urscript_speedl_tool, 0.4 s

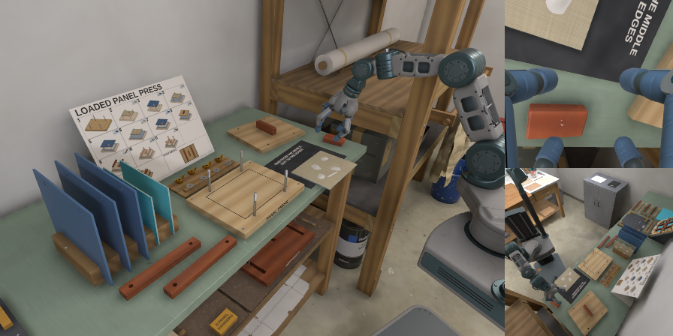R 307 584 1205, -30 94 17, -40 -29 87, 86, tips 0 -53 157, 52 0 157, 0 52 157, -52 0 157. Base. Camera 666, 1 54 84, 100 -2 0

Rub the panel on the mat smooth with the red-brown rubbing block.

speedl(in_tool([-0.120, 0.047, 0.017, 0.58, -0.48, 0.51]), a=5)
rq_move(119)
set_thumb([0.000, 0.000, 0.000])
set_index([0.000, 0.000, 0.000])
set_middle([0.000, 0.000, 0.000])
set_ring([0.000, 0.000, 0.000])
set_base([0.000, 0.000, 0.000])
